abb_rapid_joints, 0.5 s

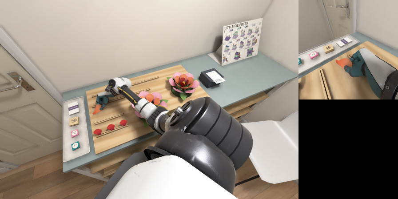R joints 21 20 75 62 -67 -5, 537 -228 31, -10 63 -77, 99 14 -1, 0, tips 18 45 123, 16 59 124, 7 44 70, -10 40 62, -21 40 56. Torso joints 446. Base. Head -53 53. Camera 36 -64 691, 36 -48 -80, -80 -60 0
MoveAbsJ [20.9,19.7,75.1,61.6,-67.0,-5.4], vmax, fine, tool0;
g_MoveTo 0.0;
Set_thumb [17.7,44.6,122.7];
Set_index [16.0,58.7,123.7];
Set_middle [6.5,44.0,70.3];
Set_ring [-9.6,39.7,61.7];
Set_little [-20.7,39.5,55.9];
Set_torso [445.9];
Set_base [0.0,0.0,0.0];
Set_head [-53.1,52.7];

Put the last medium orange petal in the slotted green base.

MoveAbsJ [20.6,19.9,76.6,61.4,-67.5,-4.3], vmax, fine, tool0;
Set_thumb [16.4,52.5,119.8];
Set_index [17.3,49.9,121.5];
Set_middle [6.6,44.1,64.4];
Set_ring [-9.5,40.6,57.1];
Set_little [-21.0,40.6,51.9];
Set_base [0.0,0.2,0.0];
